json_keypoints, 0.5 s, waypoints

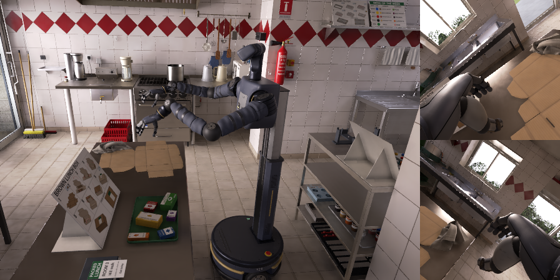R 651 -482 1164, 48 12 -87, 86 12 49, 58, tips 15 12 125, 21 84 125, 4 87 125, -12 85 122, -28 87 109. L 684 16 1124, 17 -2 -99, -98 11 -17, 62, tips 15 -9 125, 21 -86 125, 4 -88 125, -12 -86 122, -27 -84 111. Base. Camera 725 1620 1740, -23 -90 -38, -97 24 3
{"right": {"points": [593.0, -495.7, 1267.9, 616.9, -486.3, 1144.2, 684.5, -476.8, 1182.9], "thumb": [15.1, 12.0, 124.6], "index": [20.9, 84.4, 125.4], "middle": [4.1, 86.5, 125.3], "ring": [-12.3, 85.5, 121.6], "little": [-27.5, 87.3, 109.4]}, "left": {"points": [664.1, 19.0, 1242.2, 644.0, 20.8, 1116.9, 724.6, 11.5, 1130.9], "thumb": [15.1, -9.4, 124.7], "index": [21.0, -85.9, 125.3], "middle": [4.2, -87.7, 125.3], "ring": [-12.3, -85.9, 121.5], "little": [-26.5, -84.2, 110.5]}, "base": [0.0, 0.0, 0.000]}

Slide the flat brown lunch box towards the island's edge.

{"right": {"points": [643.4, -465.8, 1167.4, 666.6, -457.1, 1044.9, 728.2, -447.8, 1077.3], "thumb": [14.6, 15.2, 124.2], "index": [20.9, 78.3, 125.4], "middle": [4.1, 80.4, 125.3], "ring": [-12.3, 80.8, 121.6], "little": [-27.6, 81.1, 109.2]}, "left": {"points": [685.3, 23.1, 1166.9, 671.3, 24.3, 1042.5, 740.9, 16.0, 1055.0], "thumb": [15.1, -15.5, 124.4], "index": [21.0, -80.0, 125.4], "middle": [4.2, -82.7, 125.3], "ring": [-12.3, -78.4, 121.5], "little": [-28.0, -81.9, 108.9]}}
